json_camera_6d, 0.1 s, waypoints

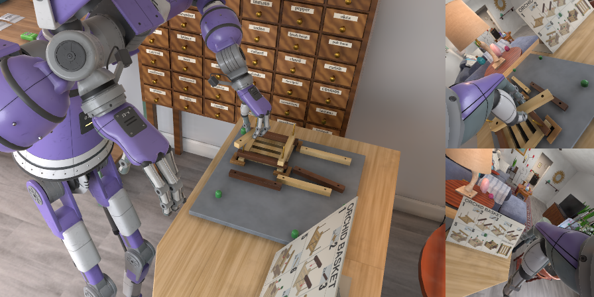R -115 54 715, -2 78 63, 81 39 -45, 96, tips 15 -12 123, 21 106 124, 4 106 125, -13 107 122. L 90 -50 1335, -3 78 63, -78 -41 48, 13, tips 15 -31 125, 24 -59 126, 7 -60 126, -10 -42 56. Base. Camera 927, 3 -78 -63
{"right": {"position": [-0.115, 0.054, 0.715], "rotation": [0.590, -0.496, 0.637, 0.807, 0.386, -0.447], "gripper": 0.096, "thumb": [0.015, -0.012, 0.123], "index": [0.021, 0.106, 0.124], "middle": [0.004, 0.106, 0.125], "ring": [-0.013, 0.107, 0.122]}, "left": {"position": [0.090, -0.050, 1.335], "rotation": [-0.630, 0.474, -0.615, -0.776, -0.413, 0.477], "gripper": 0.013, "thumb": [0.015, -0.031, 0.125], "index": [0.024, -0.059, 0.126], "middle": [0.007, -0.060, 0.126], "ring": [-0.010, -0.042, 0.056]}, "base": [0.000, 0.000, 0.000]}

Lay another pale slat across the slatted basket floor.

{"right": {"position": [-0.115, 0.054, 0.715], "rotation": [0.591, -0.493, 0.639, 0.806, 0.386, -0.448], "gripper": 0.096, "thumb": [0.015, -0.012, 0.123], "index": [0.021, 0.106, 0.124], "middle": [0.004, 0.106, 0.125], "ring": [-0.013, 0.107, 0.122]}, "left": {"position": [0.091, -0.096, 1.374], "rotation": [-0.375, 0.572, -0.730, -0.927, -0.252, 0.278], "gripper": 0.000, "thumb": [0.017, -0.048, 0.120], "index": [0.022, -0.050, 0.123], "middle": [0.006, -0.053, 0.122], "ring": [-0.010, -0.043, 0.056]}, "base": [0.000, 0.000, 0.000]}
